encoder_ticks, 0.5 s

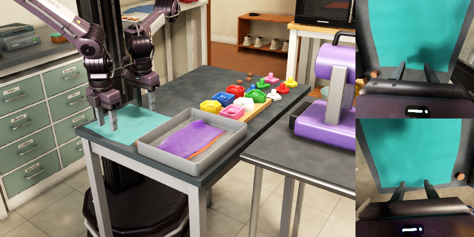R joints 70 50 -124 104 -43 -23 34, 326 -239 34, 0 0 -100, 97 23 0, 50. L joints -2 -2 -58 85 38 -85 -56, 287 -70 35, 0 0 -100, -97 -24 0, 51. Torso joints 907. Base. Camera 1307 -673 570, -72 52 -45, 60 80 -5
2843,2621,642,3230,1553,1786,2439,50,2020,2026,1386,3020,2481,1083,1410,51,907,0,0,2048

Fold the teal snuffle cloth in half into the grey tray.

2813,2596,641,3186,1578,1790,2425,50,2003,2008,1414,2978,2458,1129,1407,51,907,0,0,2048
